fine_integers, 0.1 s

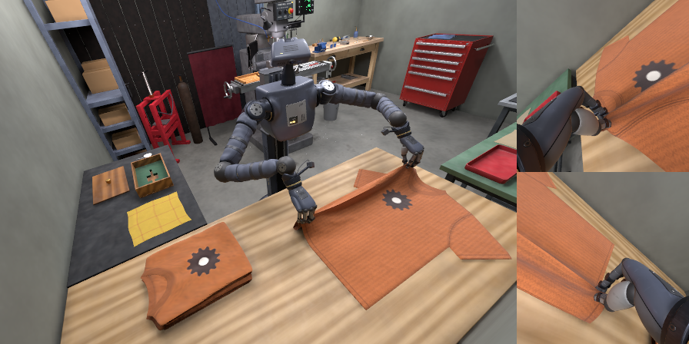R 578 -282 886, 6 0 -100, 100 1 6, 1, tips 16 34 125, 21 50 125, 8 52 126, -13 48 122, -28 49 110. L 573 312 889, 6 0 -100, -100 -1 -6, 1, tips 16 -38 126, 21 -53 126, 6 -54 127, -13 -47 121, -28 -49 110. Base. Camera 1058 -684 1576, -73 33 -59, 47 87 -10
57804,-28181,88608,21783,22041,565,129,1567,3443,12500,2083,4989,12549,817,5156,12604,-1263,4752,12152,-2752,4855,10957,57302,31161,88886,-22014,21829,-596,94,1588,-3765,12571,2144,-5282,12639,606,-5435,12666,-1261,-4716,12147,-2796,-4921,10962,0,0,0

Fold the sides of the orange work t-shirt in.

58507,-28272,90046,21766,22022,676,0,2062,7830,10100,1865,2660,11373,502,3910,11943,-1242,4746,12204,-2745,4851,10957,57962,31207,90267,-21971,21787,-647,0,2132,-8393,9890,1842,-2692,11343,482,-3975,11843,-1245,-4748,12117,-2789,-4917,10962,1,0,4
